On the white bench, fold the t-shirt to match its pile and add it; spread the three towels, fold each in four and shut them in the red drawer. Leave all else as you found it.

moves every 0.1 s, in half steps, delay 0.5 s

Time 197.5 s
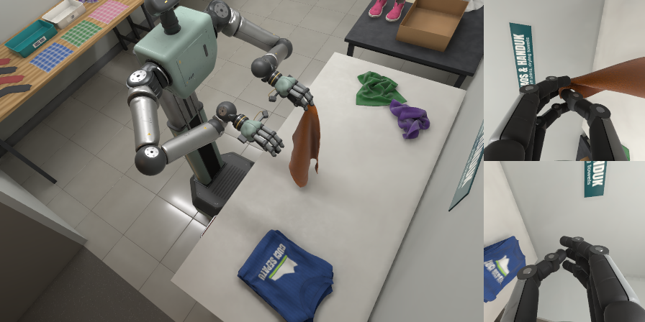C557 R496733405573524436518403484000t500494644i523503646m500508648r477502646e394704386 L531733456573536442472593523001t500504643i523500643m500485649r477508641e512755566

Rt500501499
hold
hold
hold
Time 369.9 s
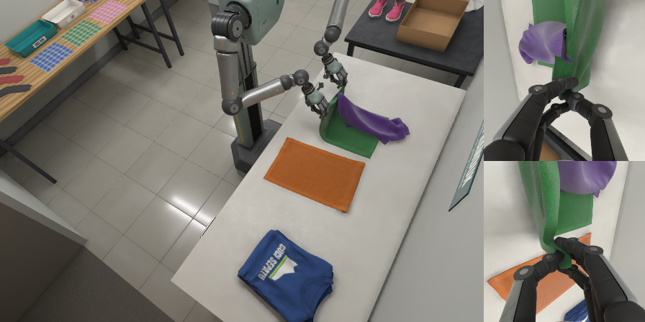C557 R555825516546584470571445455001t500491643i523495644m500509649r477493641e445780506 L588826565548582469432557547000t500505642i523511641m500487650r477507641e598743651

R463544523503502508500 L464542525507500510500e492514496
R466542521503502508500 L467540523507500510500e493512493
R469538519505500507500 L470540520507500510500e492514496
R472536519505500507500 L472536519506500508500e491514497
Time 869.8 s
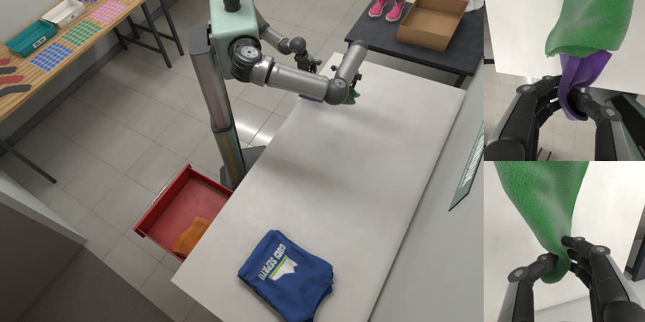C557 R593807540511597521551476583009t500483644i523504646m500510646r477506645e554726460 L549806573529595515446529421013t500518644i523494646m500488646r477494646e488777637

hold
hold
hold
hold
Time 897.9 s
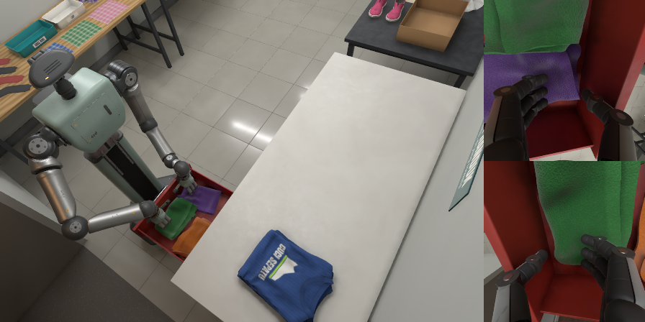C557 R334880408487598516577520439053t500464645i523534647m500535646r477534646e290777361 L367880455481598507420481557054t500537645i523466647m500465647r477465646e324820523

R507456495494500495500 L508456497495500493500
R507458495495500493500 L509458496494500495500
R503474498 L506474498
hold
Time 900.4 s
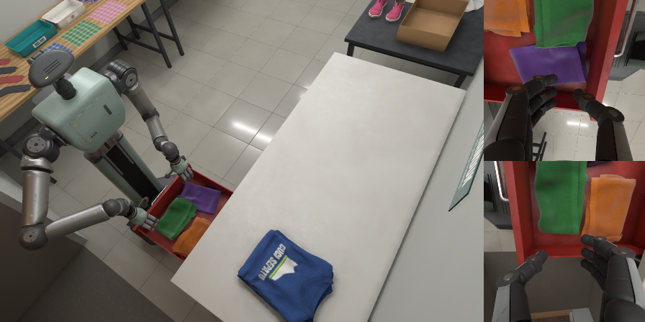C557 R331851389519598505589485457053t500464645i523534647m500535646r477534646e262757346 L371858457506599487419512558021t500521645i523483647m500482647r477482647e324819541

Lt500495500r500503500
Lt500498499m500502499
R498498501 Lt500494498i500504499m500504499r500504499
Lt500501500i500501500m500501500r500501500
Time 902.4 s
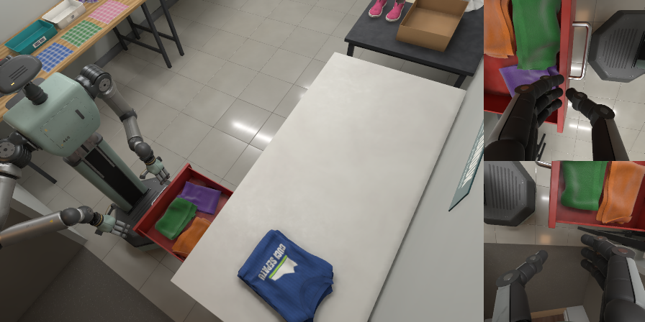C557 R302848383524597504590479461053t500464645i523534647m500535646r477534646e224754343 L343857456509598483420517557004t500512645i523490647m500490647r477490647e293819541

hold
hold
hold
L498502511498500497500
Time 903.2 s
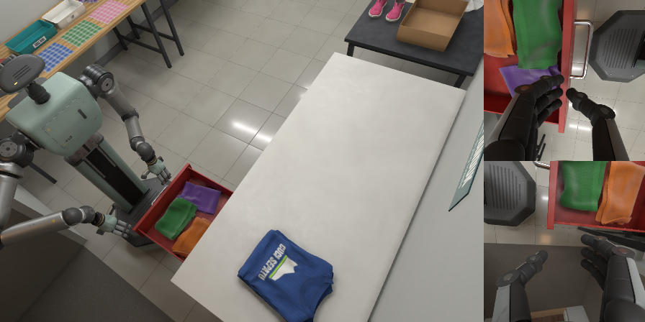C557 R301848383524597504590479461053t500464645i523534647m500535646r477534646e224753343 L343856456509598483420518558004t500512645i523490647m500490647r477490647e294819542

L498512528490498490500
L498514528488498486500
L499516527488500486500
L501518526490500485500
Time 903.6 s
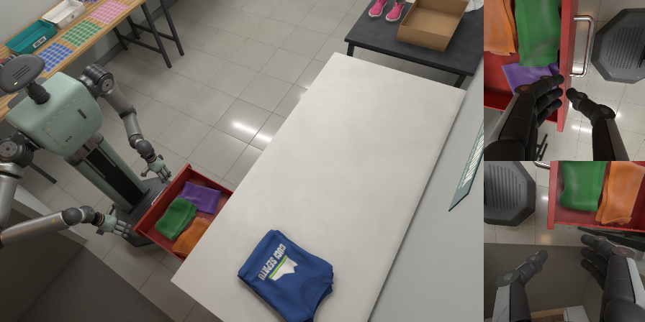C557 R301847383525597504590479461053t500464645i523534647m500535646r477534646e224753343 L342858460515596478421525557004t500512645i523490647m500490647r477490647e288817548

L500522524489500484500
L503524525487500482500
L501526526486498483500
L501528523486500483500
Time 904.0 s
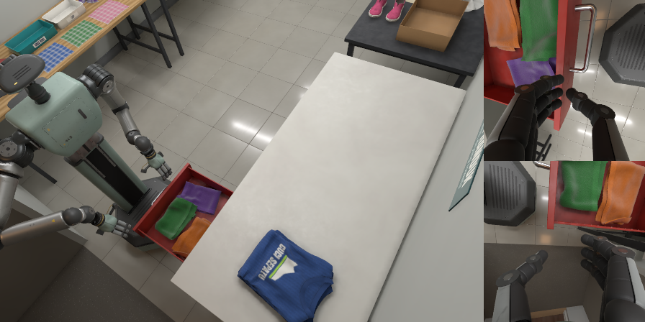C557 R301847383525597504590479461053t500464645i523534647m500535646r477534646e224753343 L342862466524592470424537553004t500512645i523490647m500490647r477490647e274812553

L500532522489500484500
L501534519489500484500
L500534514489500484500
L500534510489500484500
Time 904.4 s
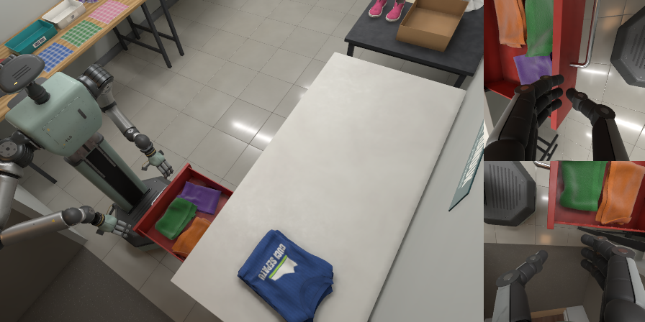C557 R301848383525597504590479461053t500464645i523534647m500535646r477534646e224753343 L343866470535586463429550550004t500512645i523490647m500490647r477490647e261805557

L499532506490500485500
L501536502488500486500
L505536497489500488500
L508534494492500488500
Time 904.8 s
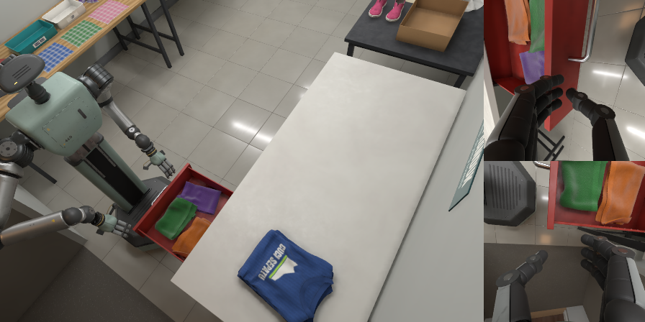C557 R301847383525597504590479461053t500464645i523534647m500535646r477534646e224753343 L344874474546577455437563545004t500512645i523490647m500490647r477490647e258801562

L508532494493500490500
L508530494494500492500
L509526496494500492500
L504516499
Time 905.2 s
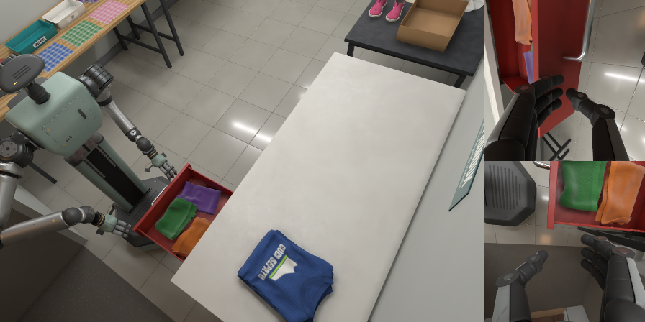C557 R301847383525597504590479461053t500464645i523534647m500535646r477534646e224753343 L345882473553568449444573540004t500512645i523490647m500490647r477490647e259801562

hold
hold
hold
L502498499
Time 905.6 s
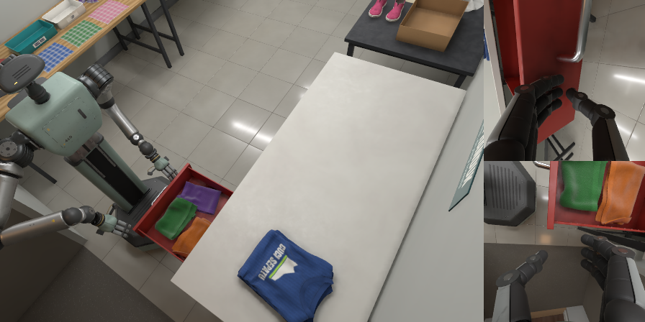C557 R301847383525597504590479461053t500464645i523534647m500535646r477534646e224753343 L347888472557563447449578537004t500512645i523490647m500490647r477490647e261804560

L504500499
L506500498
L508500497
L510498493
L515498490
L523500487499500498500r500496501
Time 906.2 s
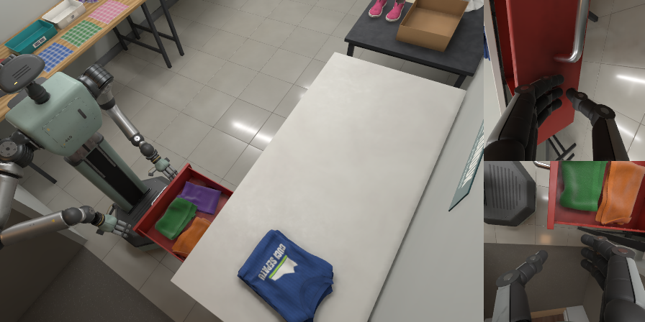C557 R301847383525597504590479461053t500464645i523534647m500535646r477534646e224753343 L347888471557563447449578536004t500512645i523490647m500490647r477490647e261805559

L527500483r500494502
L532500480
L534500479m500498501r500492503
L536500478
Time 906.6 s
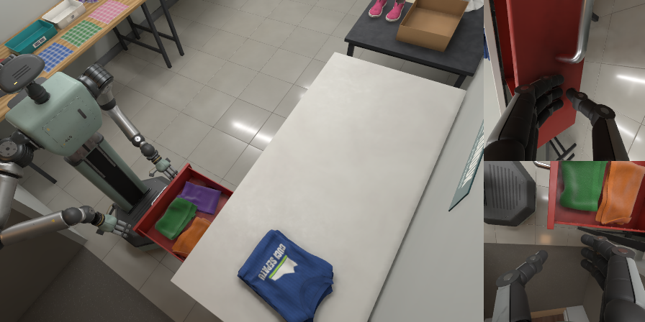C557 R301847383525597504590479461053t500464645i523534647m500535646r477534646e224753343 L348888471557563447449578536003t500512645i523490647m500491646r477494645e262805558

L536500475497500499500m500497501r500491503
L538498474r500491503
L541498474r500490503
L546498471500502500500r500490503
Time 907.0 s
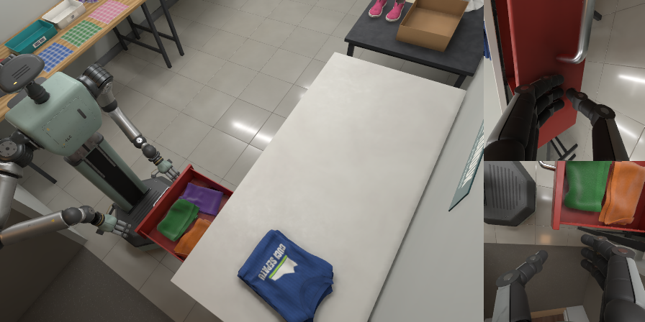C557 R301847383525597504590479461053t500464645i523534647m500535646r477534646e224753343 L353888467558562447449578536003t500512645i523490647m500491646r477494645e265808555

L547498470499502498500r500489503
L547498470m500497501
L546498468r500488504
L548498467499500498500
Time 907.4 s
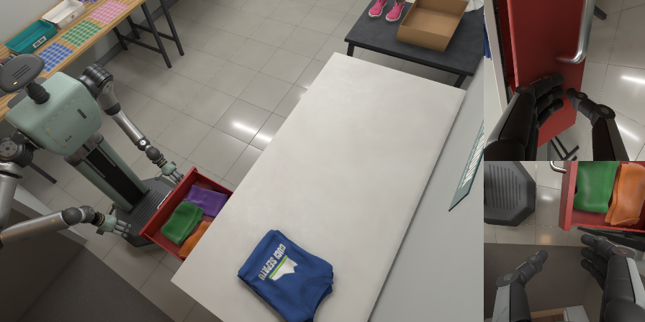C557 R301847383525597504590479461053t500464645i523534647m500535646r477534646e224753343 L360888463558561446449579535003t500512645i523490647m500491646r477493646e270811551

L549496466r500488504
L551496468499502498500r500488504
L552496466r500487504
L551496468499502498500
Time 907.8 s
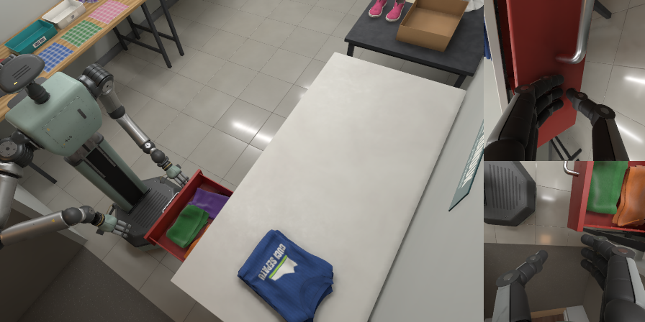C557 R301847383525597504590479461053t500464645i523534647m500535646r477534646e224753343 L367889458559560446450579535004t500512645i523490647m500490647r477492645e277815546

L549496466
L549496466498500497500r500486504
L549496466
L549496469m500498500r500486505
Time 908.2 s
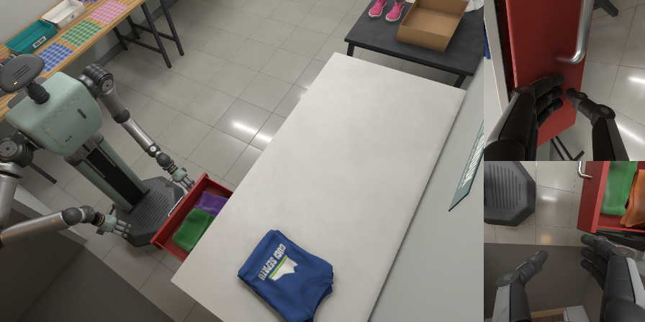C557 R301847383525597504590479461053t500464645i523534647m500535646r477534646e224753343 L378889450559560446451580534004t500512645i523490647m500490647r477492646e284818540

L549496469499502498500r500486505
L547496470498502497500r500485505
L546496471m500501500
L546494471
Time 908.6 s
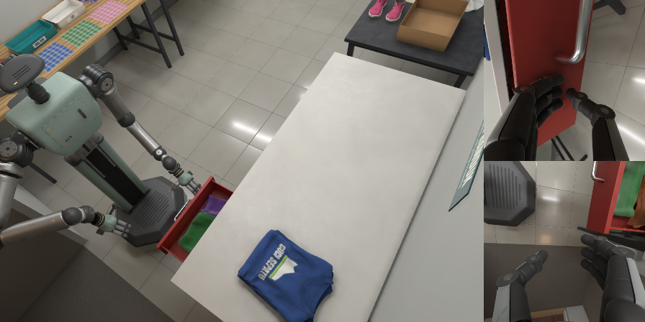C557 R301847383525597504590479461053t500464645i523534647m500535646r477534646e224753343 L386889445560559446451581533005t500512645i523490647m500490647r477491646e291820534

L544494472499502498500
L541496474r500485505
L539496476
L536496478r500484505
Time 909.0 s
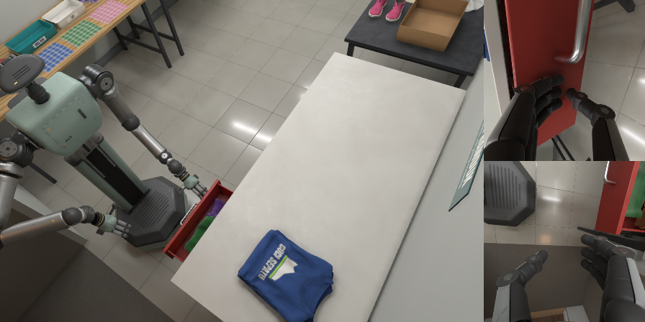C557 R301847383525597504590479461053t500464645i523534647m500535646r477534646e224753343 L396889438561558445452582533006t500512645i523490647m500488647r477491646e299820527

L534494479498500497500
L532494480
L529494482
L526494485
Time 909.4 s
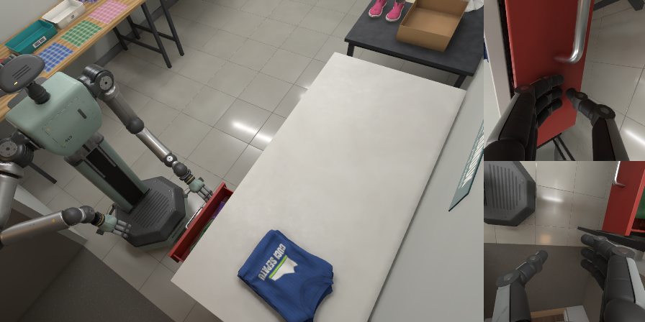C557 R301847383525597504590479461053t500464645i523534647m500535646r477534646e224753343 L403889433561557445453582533004t500512645i523490647m500490647r477490647e306820522

L524494486499502498500
L521494488
L518494490
L514494493
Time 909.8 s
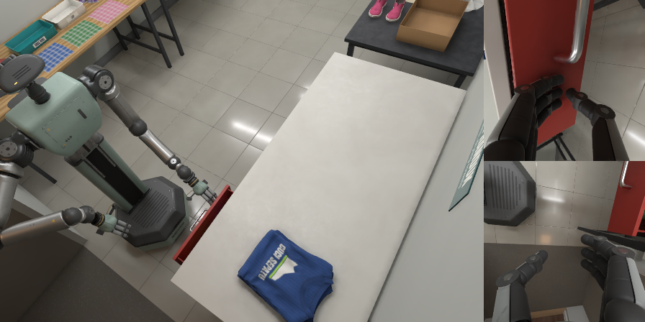C557 R301847383525597504590479461053t500464645i523534647m500535646r477534646e224753343 L408889430562556445453582532004t500512645i523490647m500490647r477490647e311819517

L511494495r500485504
hold
hold
L508494497
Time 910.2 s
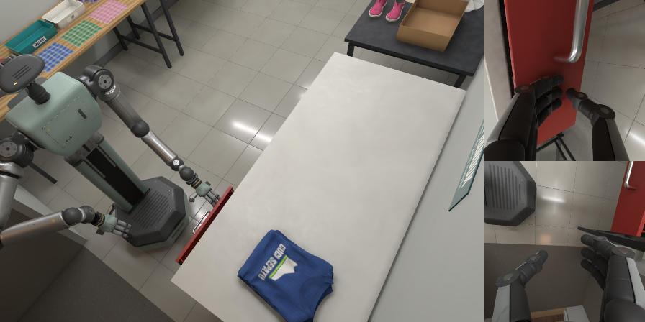C557 R301847383525597504590479461053t500464645i523534647m500535646r477534646e224753343 L411889428562556445454583532004t500512645i523490647m500490647r477490647e314818515

L511494495
L516494491
L518494490
L518494490
L518494490
L516494491
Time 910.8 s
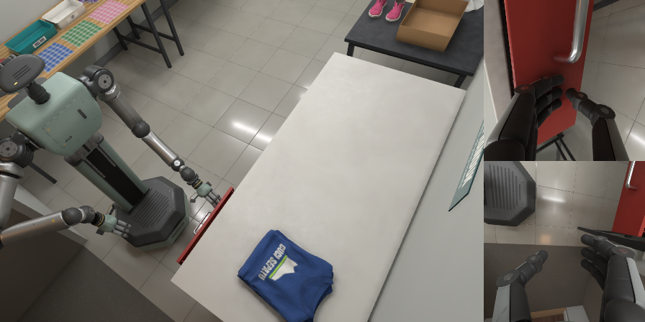C557 R301847383525597504590479461053t500464645i523534647m500535646r477534646e224753343 L412889427562556445454583532004t500512645i523490647m500490647r477490647e315818514

L516494491
L518494490
L518494490
L518494490
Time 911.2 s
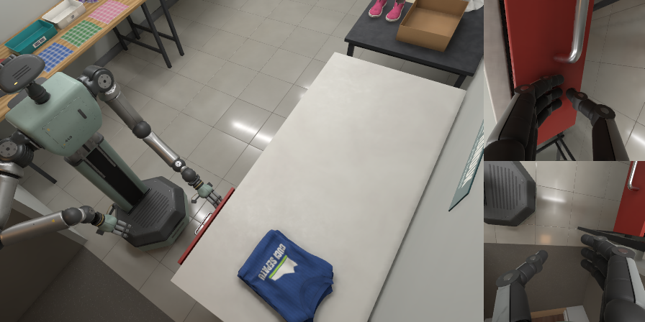C557 R301847383525597504590479461053t500464645i523534647m500535646r477534646e224753343 L414889426562556445454583532004t500512645i523490647m500490647r477490647e317817512

L518492490
L518492490
L518494490
L516494491
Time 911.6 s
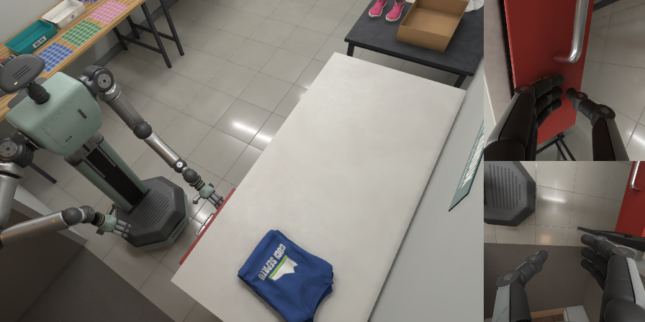C557 R301847383525597504590479461053t500464645i523534647m500535646r477534646e224753343 L416889424562556445453583532004t500512645i523490647m500490647r477490647e319816510

L516492491
L518492490
L518494490
L518494490
